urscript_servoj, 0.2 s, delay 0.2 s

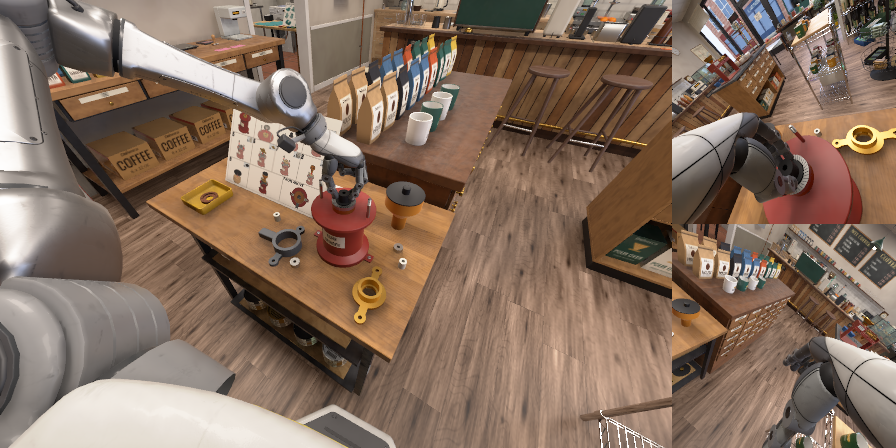R joints 16 106 31 108 -75 94 -150, 406 -389 444, 0 0 -100, 100 0 0, 104, tips 9 -10 133, 25 112 135, 7 113 135, -11 113 131. L joints 114 80 -126 111 -42 29 135, 542 205 193, 0 0 -100, -47 88 0, 20, tips 15 -32 135, 26 -68 136, 7 -68 136, -11 -44 71. Torso joints 646. Base. Head 25 45. Camera 127 33 546, 64 30 -71, 42 -91 0
servoj([0.2761, 1.8581, 0.5378, 1.8929, -1.3079, 1.6341, -2.6151]) # right
rq_move(0) # right
set_thumb([0.009, -0.010, 0.133]) # right
set_index([0.025, 0.112, 0.135]) # right
set_middle([0.007, 0.113, 0.135]) # right
set_ring([-0.011, 0.113, 0.131]) # right
servoj([1.9883, 1.3934, -2.2026, 1.9422, -0.7287, 0.5127, 2.3573]) # left
rq_move(205) # left
set_thumb([0.015, -0.032, 0.135]) # left
set_index([0.026, -0.068, 0.136]) # left
set_middle([0.007, -0.068, 0.136]) # left
set_ring([-0.011, -0.044, 0.071]) # left
set_torso([0.646])
set_base([0.000, 0.000, 0.0000])
set_head([0.4327, 0.7912])

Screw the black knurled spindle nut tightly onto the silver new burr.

servoj([1.9612, 1.3944, -2.1716, 1.9319, -0.7126, 0.5416, 2.2931]) # left
rq_move(251) # left
set_thumb([0.019, -0.067, 0.120]) # left
set_index([0.023, -0.051, 0.129]) # left
set_middle([0.006, -0.051, 0.128]) # left
set_ring([-0.011, -0.044, 0.067]) # left
set_base([0.000, 0.000, -0.0001])
